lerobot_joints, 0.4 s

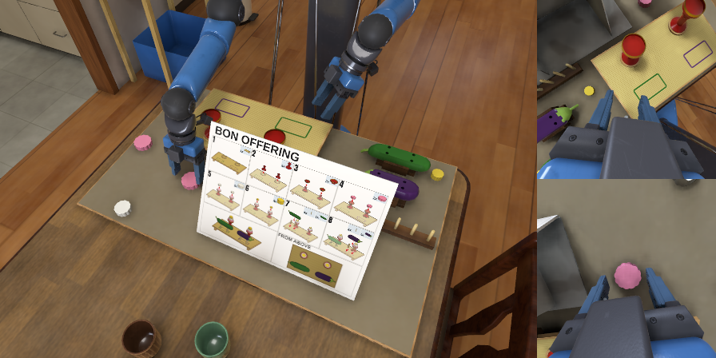R joints -8 17 70 -1 -76 7, 569 -155 776, 18 0 -98, 1 -100 0, 67. L joints -4 -34 135 20 -79 -41, 309 128 903, 36 -35 -86, -70 -71 0, 46. Torso joints 726. Base. Camera 1035 346 1595, -53 -28 -80, -44 90 -3
{"right_j1.pos": -7.7, "right_j2.pos": 16.6, "right_j3.pos": 69.7, "right_j4.pos": -1.3, "right_j5.pos": -76.2, "right_j6.pos": 7.4, "right_grip.pos": 71, "left_j1.pos": -3.6, "left_j2.pos": -33.5, "left_j3.pos": 135.4, "left_j4.pos": 19.7, "left_j5.pos": -78.8, "left_j6.pos": -40.8, "left_grip.pos": 49, "t1.pos": 725.9, "forward.pos": 0.0, "left.pos": 0.0, "turn_left.pos": 0.0}

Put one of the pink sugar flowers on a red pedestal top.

{"right_j1.pos": -7.8, "right_j2.pos": 17.3, "right_j3.pos": 64.1, "right_j4.pos": -1.4, "right_j5.pos": -71.4, "right_j6.pos": 8.2, "right_grip.pos": 71, "left_j1.pos": -3.6, "left_j2.pos": -33.5, "left_j3.pos": 135.5, "left_j4.pos": 19.7, "left_j5.pos": -78.7, "left_j6.pos": -40.8, "left_grip.pos": 49, "t1.pos": 725.9, "forward.pos": 0.0, "left.pos": -0.1, "turn_left.pos": 0.0}
